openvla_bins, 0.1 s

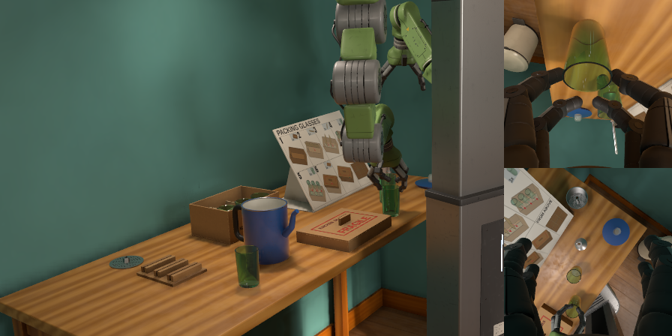R 498 -278 2184, 8 78 62, 100 -4 -7, 126, tips 18 -74 147, 18 74 147, -18 74 147, -18 -74 147. L 434 48 2024, 29 75 60, -87 -6 49, 51, tips 19 32 147, 18 -34 147, -18 -14 143, -18 14 143. Base. Camera 640, -7 -97 -23

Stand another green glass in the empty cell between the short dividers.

128 128 128 128 128 128 255 128 128 128 128 128 128 128 128 128 128 128 128 128 126 127 128 128 128 73 128 128 128 128 128 128 128 129 128 128 127 127 128 128 128
